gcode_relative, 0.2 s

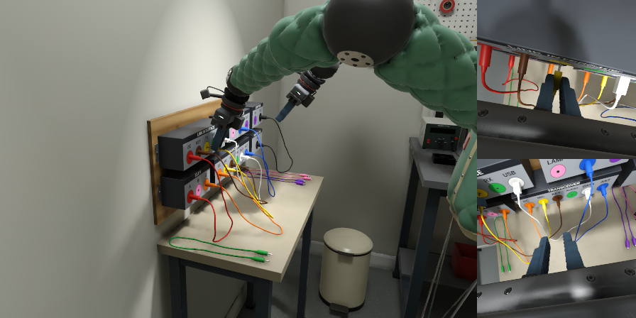R 698 25 1110, 59 0 -81, 0 -100 0, 22. L 843 209 1044, 38 0 -93, 0 -100 0, 11. Base. Camera 424 1116 1321, 34 -89 -30, -93 -36 1

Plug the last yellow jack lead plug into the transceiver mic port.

T1 G91 G1 X-0.6 Y0.0 Z0.3
T2 G91 G1 X5.9 Y0.7 Z0.7 A-0.1 B0.2 C0.0 S0.1
